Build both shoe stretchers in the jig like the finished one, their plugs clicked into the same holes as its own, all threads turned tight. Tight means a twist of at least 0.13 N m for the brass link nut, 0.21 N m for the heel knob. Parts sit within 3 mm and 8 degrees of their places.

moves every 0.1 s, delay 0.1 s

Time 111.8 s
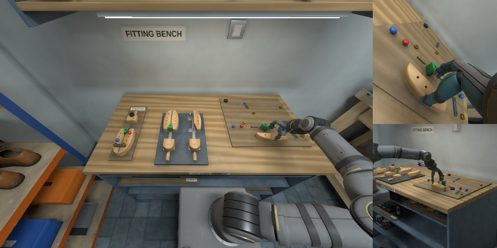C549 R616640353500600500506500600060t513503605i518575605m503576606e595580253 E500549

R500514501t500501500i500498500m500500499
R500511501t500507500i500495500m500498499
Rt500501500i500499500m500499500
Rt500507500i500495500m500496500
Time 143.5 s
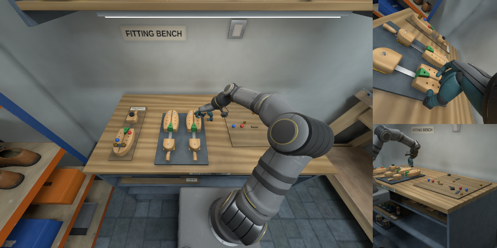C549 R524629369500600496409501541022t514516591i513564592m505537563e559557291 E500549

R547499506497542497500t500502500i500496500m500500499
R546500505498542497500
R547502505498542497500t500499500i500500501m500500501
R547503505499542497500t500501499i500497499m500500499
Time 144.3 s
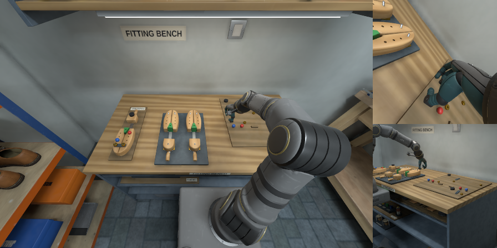C549 R559631372499600492492508599017t513518590i514559591m505537563e550550280 E500549

R546511505503542497500
R545515504504541497500
R542520504504537497500
R536523504504532497500
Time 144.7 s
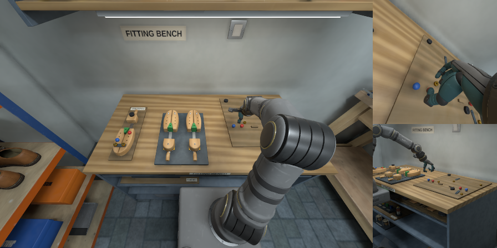C549 R575635374499600496544504590018t514518590i514561591m505537563e548551283 E500549

R525523503503523498500
R514521502502513498500
R506513501501506499500
R502506500
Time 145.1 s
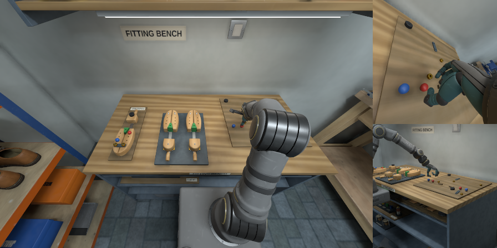C549 R584643375500600500566500575018t514518590i514561591m505537563e545554290 E500549

hold
hold
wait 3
R500501500
hold
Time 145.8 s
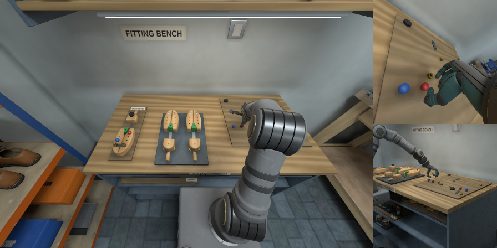C549 R584644375500600500567499575018t514518590i514561591m505537563e545554291 E500549

hold
hold
R499505500
R499510500
R499515500
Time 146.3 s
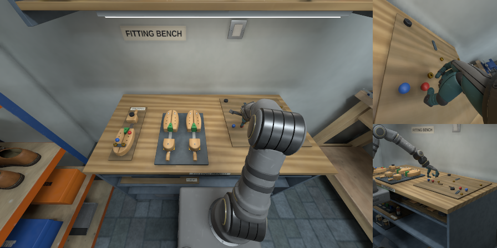C549 R584644375500600500567499575018t514518590i514561591m505537563e545555292 E500549

R501516500499500500500
R500513500
R500509501
R500505500
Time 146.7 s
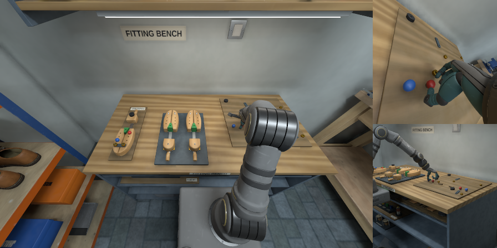C549 R584650374500600500567500575018t514518590i514561591m505537563e544556295 E500549

R501502500
hold
hold
Rt501505500i501496500
hold
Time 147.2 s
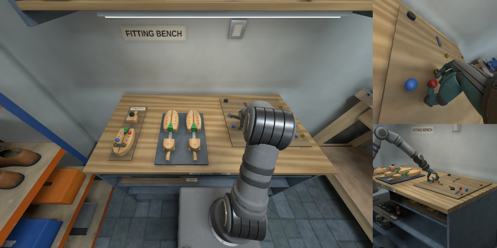C549 R584651374500600500567500575018t514518590i514561591m505537563e544557296 E500549

Ri500495500
Ri500496501
Rt500501500i500496501
Rt500502500i500495500
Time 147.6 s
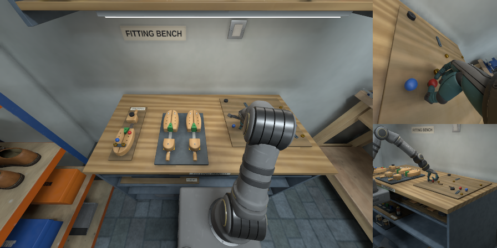C549 R584651374500600500567500575010t514523591i514555591m505537563e544557296 E500549

Rt500499500i501494500
Rt500500499i500498499
Rt501504498i501497497m500500498
Rt501507497i501495496m500500497
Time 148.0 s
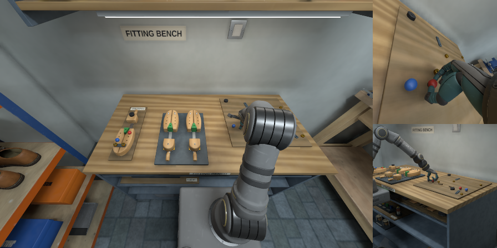C549 R584651374500600500567500575009t514522591i515552592m505537563e544557296 E500549

R500499500
R500497500t500507498i501493498m500500497
R500493500
R500488500m500500497
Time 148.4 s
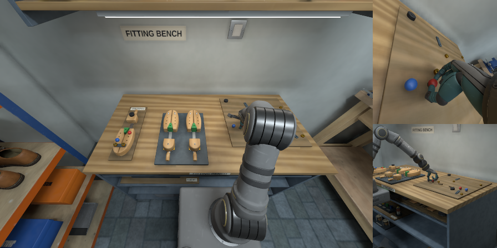C549 R584651374500600500567500575008t515524590i515552591m505537559e544557295 E500549

R496482500500499500500i501493497
R489477500500497500500
R474474500500493500500m500500498
R456473499500488501500
